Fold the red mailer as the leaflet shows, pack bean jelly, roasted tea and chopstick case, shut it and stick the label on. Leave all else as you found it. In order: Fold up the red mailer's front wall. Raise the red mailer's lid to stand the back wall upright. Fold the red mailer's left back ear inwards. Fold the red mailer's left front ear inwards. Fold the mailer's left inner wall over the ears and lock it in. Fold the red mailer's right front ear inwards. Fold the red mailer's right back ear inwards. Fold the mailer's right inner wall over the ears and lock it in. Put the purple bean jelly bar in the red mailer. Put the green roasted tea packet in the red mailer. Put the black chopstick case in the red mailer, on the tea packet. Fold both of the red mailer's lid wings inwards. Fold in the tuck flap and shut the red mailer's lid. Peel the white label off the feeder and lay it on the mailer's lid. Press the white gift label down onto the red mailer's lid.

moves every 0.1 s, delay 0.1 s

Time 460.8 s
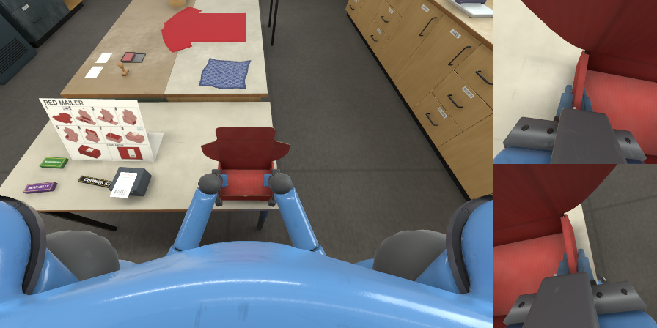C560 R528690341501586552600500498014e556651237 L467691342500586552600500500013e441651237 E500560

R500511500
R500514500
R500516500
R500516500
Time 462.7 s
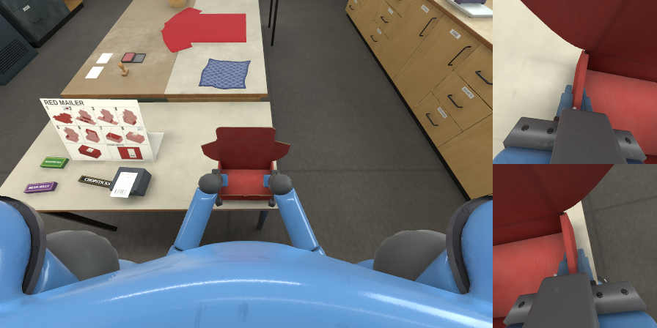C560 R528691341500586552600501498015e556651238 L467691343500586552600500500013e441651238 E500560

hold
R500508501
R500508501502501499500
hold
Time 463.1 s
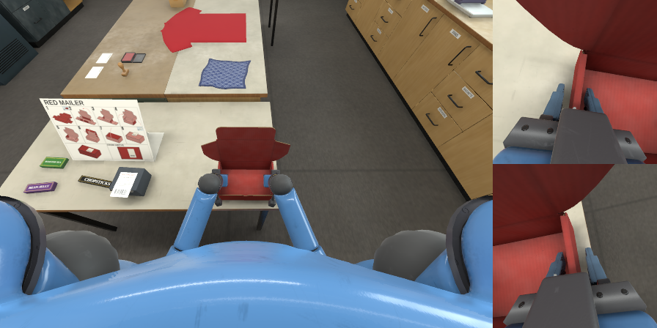C560 R528691341500586552600501498040e556651237 L467691343501585552600500498040e441651237 E500560

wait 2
R500506501 L499506500
R500500501e502492496 L499500500e498491495
R500491501e502482496 L499491500e498482495
R500481501e502478497 L499480501e499478497
R500474499e501479498 L500473500e500479499
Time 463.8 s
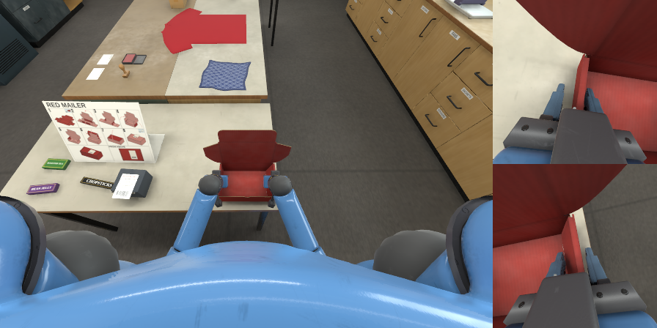C560 R528692341501585552600500498040e556651236 L467692342501585553600500498040e441651235 E500560

R500476499501500500497e501480499 L500476499e500480499
R500480500500500500509e500480499 L500481499e500480499
R500481500500500500500e500480500 L500482500e500480500
R500481501e500480500 L500481501e500480500
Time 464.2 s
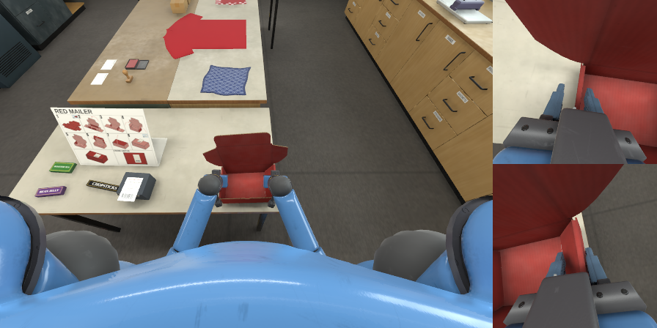C560 R528691341501585553600500498041e556651236 L467691342501585553600500498040e441651236 E500560

R500484500e500480499 L500483501e500480500
R500490500e500482499 L500490500e500482499
hold
hold
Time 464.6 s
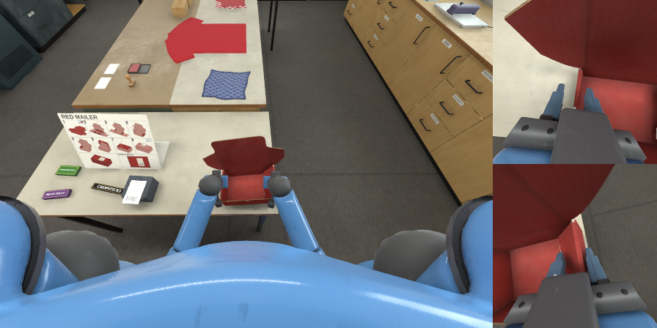C560 R528693341501585553600500498040e557651236 L467693342501585553600500498040e441651236 E500560

hold
R500499500
R500499500
R500504500
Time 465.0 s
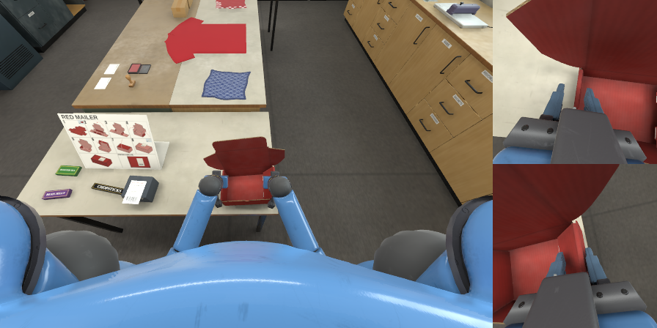C560 R528693341501585553600500498040e557651235 L467693342501585553600500498040e441651235 E500560

R500514500
R500521499
R500523499
R500522500499500500500
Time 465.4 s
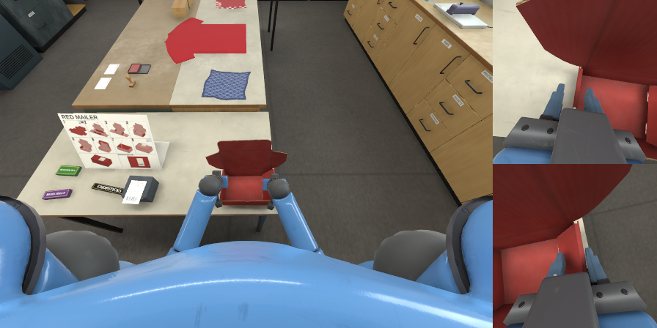C560 R528701341501585553600500498040e557651235 L467693342501585553600500498040e441651235 E500560

R500521500498500500500
R500519500498500500490
R500517500498500500486
R500513499
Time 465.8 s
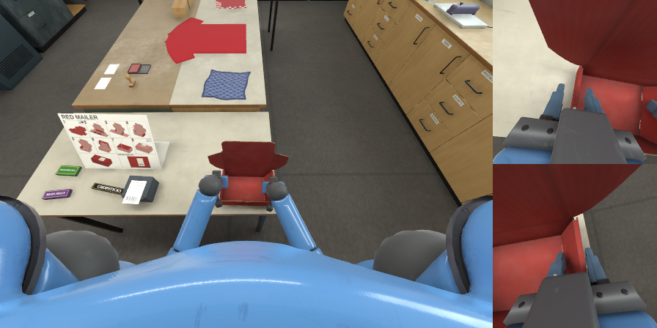C560 R528710341501586551600500498038e556651237 L467693342501585553600500498040e441651235 E500560

R500507500
hold
R500500500
R500500500500500500490
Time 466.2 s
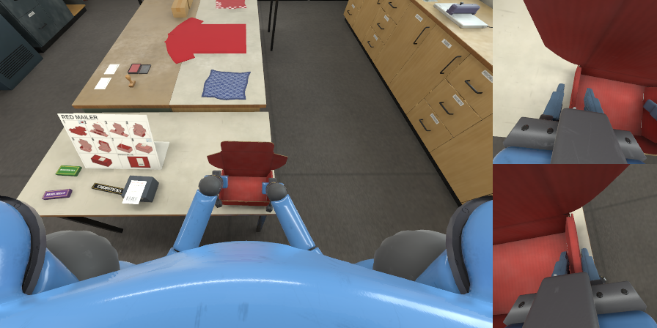C560 R528711341501586550600500498026e556651237 L467693342501585553600500498040e441651235 E500560

R500500500500500500490
R501500500499500499490
R501500500499500499491
R500500500500500499493
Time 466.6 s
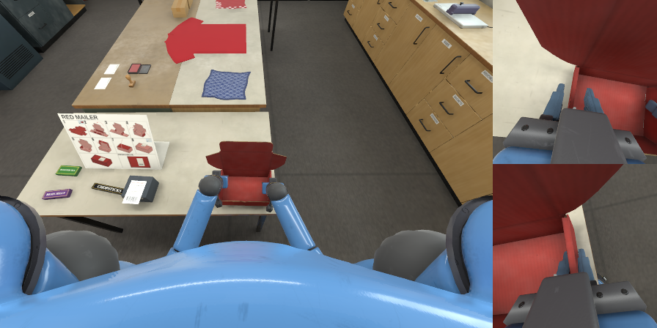C560 R528711341501587550600500498014e556651237 L467693342501585553600500498040e441651235 E500560

R500500500500500500493
R500500500500500500493
hold
R499499500
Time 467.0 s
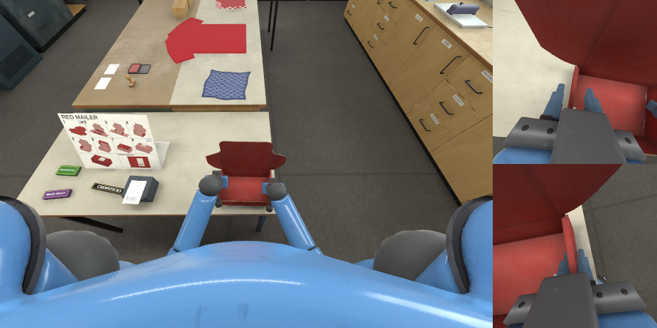C560 R528711341501587550600500498013e556651237 L467693342501585553600500498040e441651235 E500560

R500498500
R500497500
R500496500
R500496500
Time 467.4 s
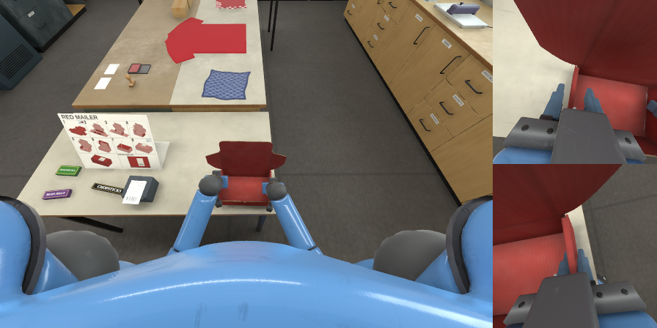C560 R528710341501587550600500498013e556651237 L467693342501585553600500498040e441651235 E500560

hold
hold
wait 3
R499498499
hold
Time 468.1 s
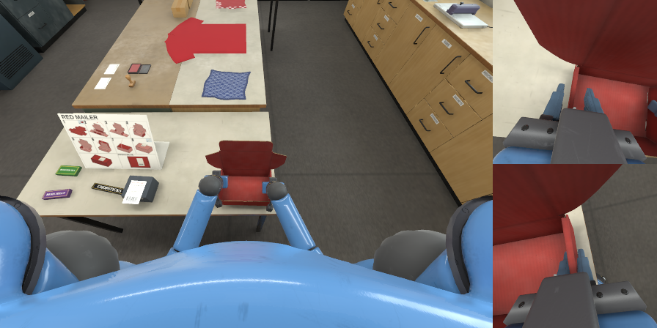C560 R528710341501587550600500498013e556651237 L467693342501585553600500498040e441651235 E500560

R500499499
hold
hold
R500500500500500500507
hold
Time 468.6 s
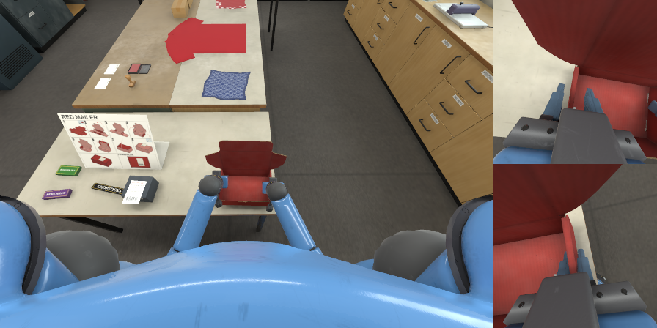C560 R528710341501587550600500498013e556651237 L467693342501585553600500498040e441651235 E500560

hold
R500504500502500501500
R500508499503500501500
R500509499503500500500
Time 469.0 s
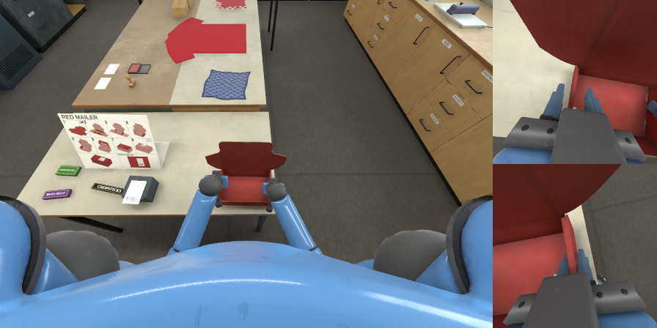C560 R528711341501586552600500498014e556651236 L467693342501585553600500498040e441651235 E500560

R500509499
R500512499
R500514499
R500514499
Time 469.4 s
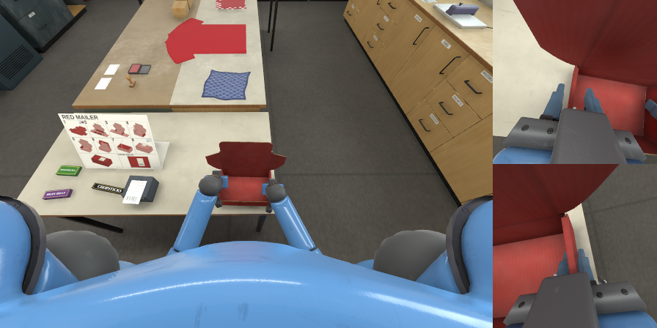C560 R528712342501585552600500498014e556651238 L467693342501584554600500498040e441651236 E500560

hold
hold
hold
R501512499502500500526
